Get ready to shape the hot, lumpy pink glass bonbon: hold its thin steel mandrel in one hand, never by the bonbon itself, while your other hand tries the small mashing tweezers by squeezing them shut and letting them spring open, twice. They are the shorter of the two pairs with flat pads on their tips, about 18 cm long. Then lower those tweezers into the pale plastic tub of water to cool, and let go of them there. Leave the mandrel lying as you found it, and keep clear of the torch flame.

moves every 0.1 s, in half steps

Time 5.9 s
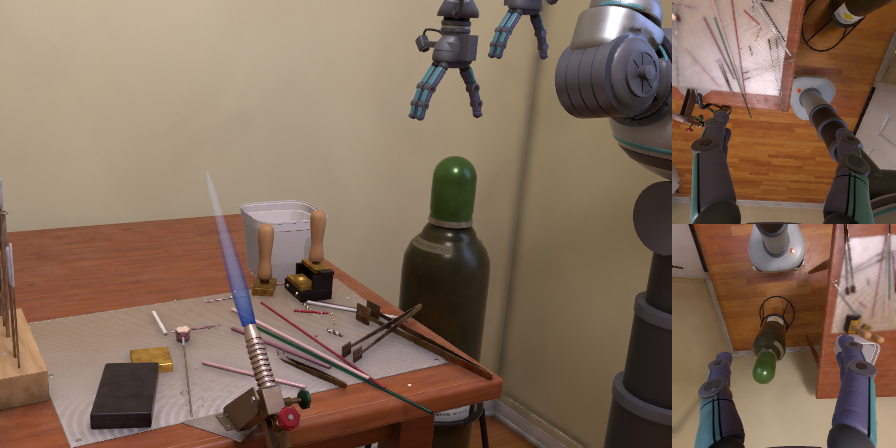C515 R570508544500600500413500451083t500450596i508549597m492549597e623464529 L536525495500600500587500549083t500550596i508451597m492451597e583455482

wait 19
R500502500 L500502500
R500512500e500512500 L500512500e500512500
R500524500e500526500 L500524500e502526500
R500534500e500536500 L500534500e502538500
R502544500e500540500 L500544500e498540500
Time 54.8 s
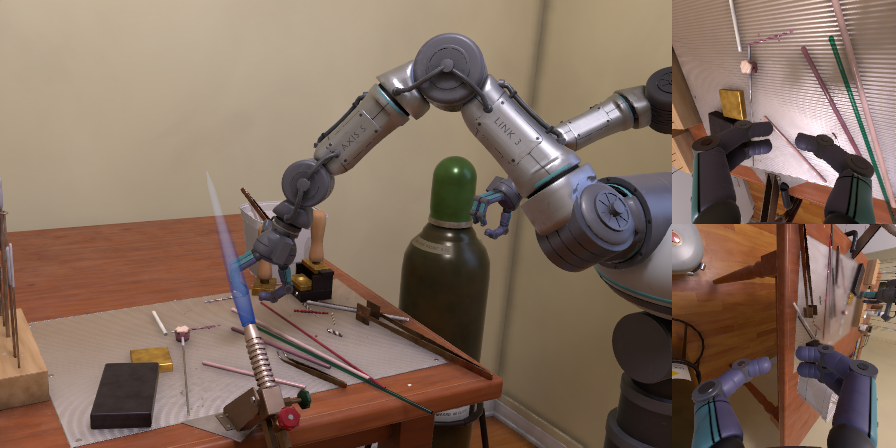C515 R560577535442571460441430460018t500485584i508514584m492514585e636523554 L475588481460591494589540522016t500514584i508487585m492487584e534512481

L500500500
hold
L500500502
hold
hold
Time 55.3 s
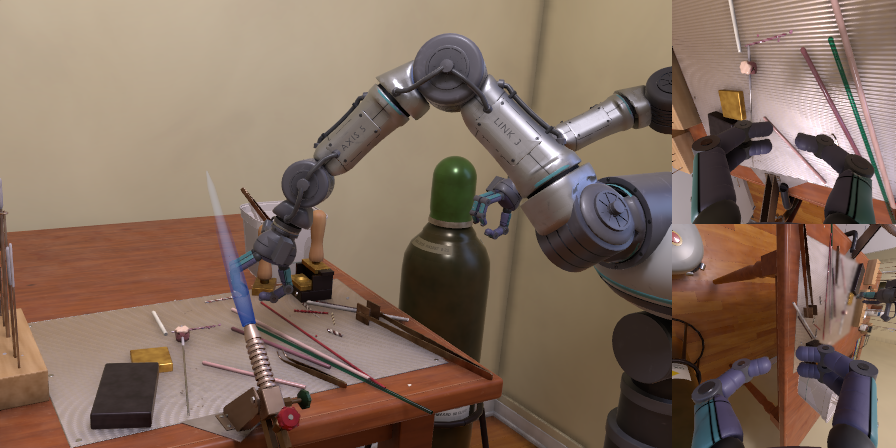C515 R560577535442571460441430460018t500485584i508514584m492514585e636523554 L475588481460591494589540522016t500514584i508487585m492487584e534512481

hold
hold
hold
hold
hold
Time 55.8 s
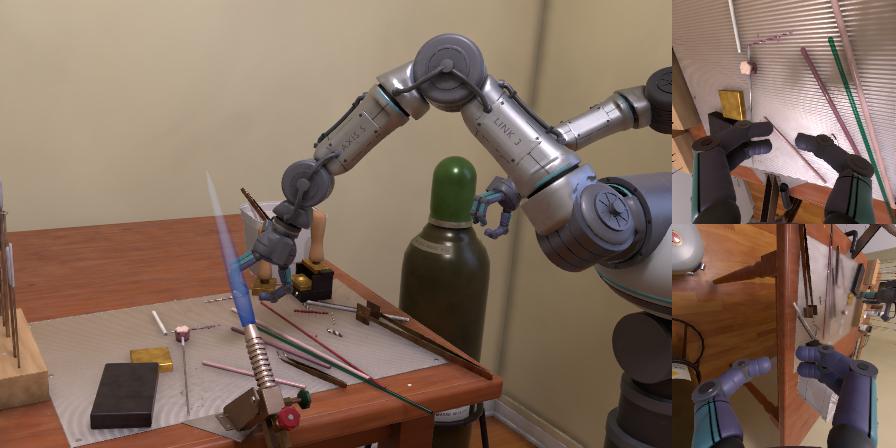C515 R560577535442571460441430460018t500485584i508514584m492514585e636523554 L475588481460591494589540522016t500514584i508487585m492487584e534512481

hold
hold
hold
hold
hold
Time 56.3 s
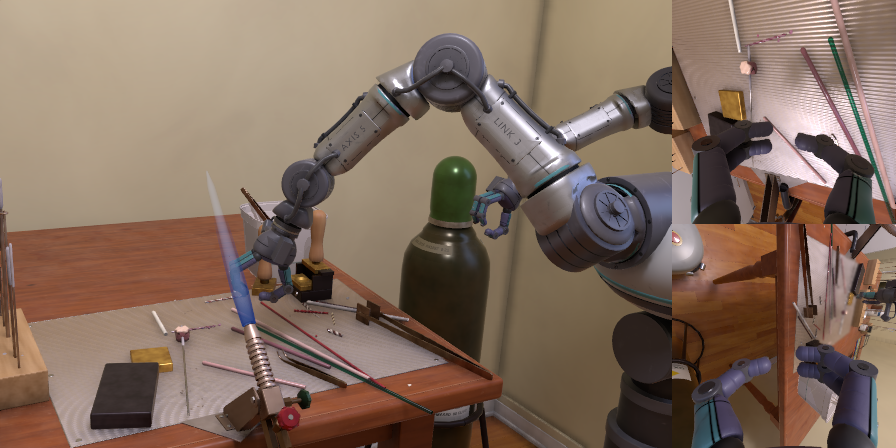C515 R560577535442571460441430460018t500485584i508514584m492514585e636523554 L475588481460591494589540522016t500514584i508487585m492487584e534512481

hold
hold
hold
hold
hold
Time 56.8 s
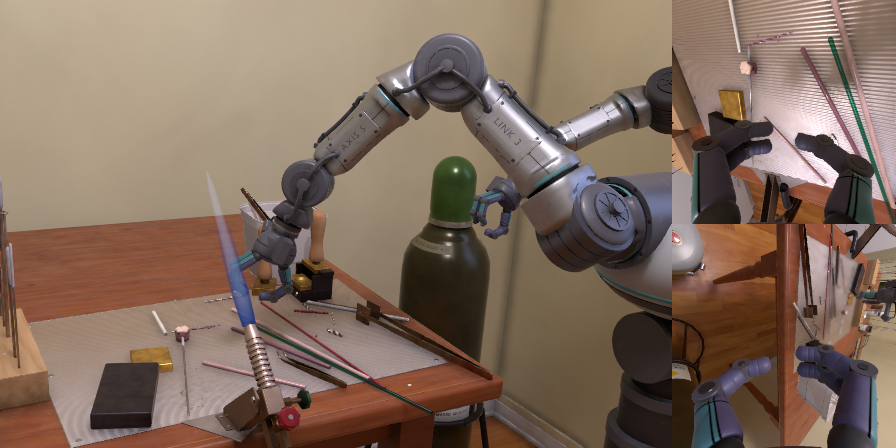C515 R560577535442571460441430460018t500485584i508514584m492514585e636523554 L475588481460591494589540522016t500514584i508487585m492487584e534512481

done
